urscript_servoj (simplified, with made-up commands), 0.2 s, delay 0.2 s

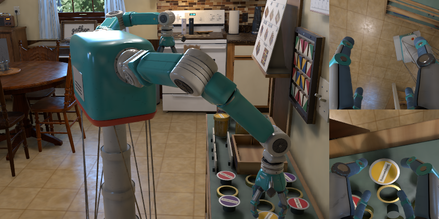R joints 29 102 -74 87 -69 46 69, 268 -668 68, 0 1 -100, -11 99 0, 80, tips 0 -47 123, 47 0 123, 0 46 123, -47 0 123. L joints 78 84 -64 117 -76 92 -7, 390 342 308, 0 0 -100, 53 -85 0, 126, tips 0 73 123, 73 0 123, 0 -73 123, -73 0 123. Torso joints 566. Base. Camera -350 -1399 687, 36 87 -32, 92 -39 -2
right: servoj([0.5023, 1.7823, -1.2936, 1.5188, -1.1993, 0.8044, 1.2002])
right: rq_move(94)
right: set_thumb([0.000, -0.047, 0.123])
right: set_index([0.047, 0.000, 0.123])
right: set_middle([0.000, 0.046, 0.123])
right: set_ring([-0.047, 0.000, 0.123])
left: servoj([1.3618, 1.4700, -1.1126, 2.0395, -1.3284, 1.6105, -0.1288])
left: rq_move(0)
left: set_thumb([0.000, 0.073, 0.123])
left: set_index([0.073, 0.000, 0.123])
left: set_middle([0.000, -0.073, 0.123])
left: set_ring([-0.073, 0.000, 0.123])
set_torso([0.566])
set_base([0.000, 0.000, 0.0000])

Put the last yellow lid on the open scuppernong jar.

right: servoj([0.5271, 1.7516, -1.3417, 1.4991, -1.2045, 0.7788, 1.2023])
right: rq_move(104)
right: set_thumb([0.000, -0.044, 0.123])
right: set_index([0.044, 0.000, 0.123])
right: set_middle([0.000, 0.043, 0.123])
right: set_ring([-0.044, 0.000, 0.123])
set_base([0.000, 0.000, -0.0004])
